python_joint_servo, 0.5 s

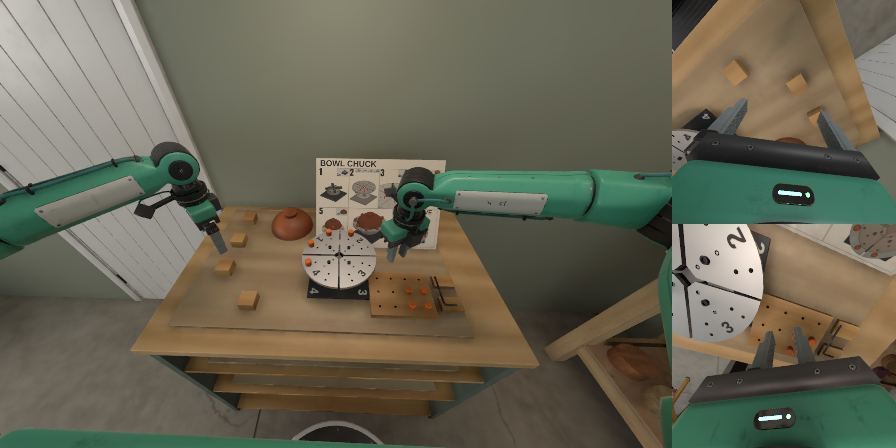R joints 100 39 -105 110 -86 79 42, 539 -145 144, 1 1 -100, 48 -88 0, 29. L joints 90 62 -85 109 91 -95 2, 546 342 186, -1 0 -100, 70 71 0, 104. Torso joints 656. Base. Camera 140 4 604, 75 3 -66, 3 -100 0
right.servo_j([1.753, 0.672, -1.827, 1.926, -1.498, 1.375, 0.730])
right.gripper.move(0.029)
left.servo_j([1.564, 1.086, -1.478, 1.898, 1.596, -1.657, 0.037])
left.gripper.move(0.104)
torso.move(0.656)
base.move(0.000, 0.000, 0.000)

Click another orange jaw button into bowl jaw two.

right.servo_j([1.692, 0.800, -1.910, 2.060, -1.621, 1.302, 0.753])
left.servo_j([1.563, 1.085, -1.478, 1.897, 1.595, -1.657, 0.037])
